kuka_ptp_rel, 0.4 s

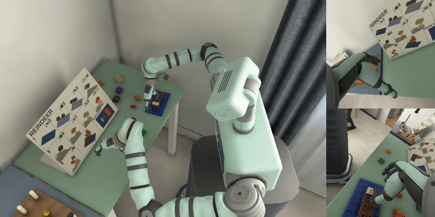R joints -1 72 -2 102 125 -84 -20, 342 -406 72, -30 4 -95, 57 81 -15, 29, tips 13 10 91, 13 67 91, 5 36 62. L joints 75 14 -48 95 77 -133 118, 517 -55 229, 0 0 -100, -100 0 0, 81, tips 13 10 103, 18 -89 104, 3 -89 105. Torso joints 222. Base. Camera 335 513 1303, -3 -58 -81, -100 5 0

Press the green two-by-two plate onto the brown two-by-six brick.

R: PTP_REL {A1 -6.23, A2 -2.43, A3 2.34, A4 11.91, A5 -24.14, A6 18.32, A7 26.93}
R: GRIP(29.4)
L: PTP_REL {A1 -0.05, A2 -0.01, A3 -0.02, A4 -0.08, A5 -0.12, A6 0.15, A7 -0.12}
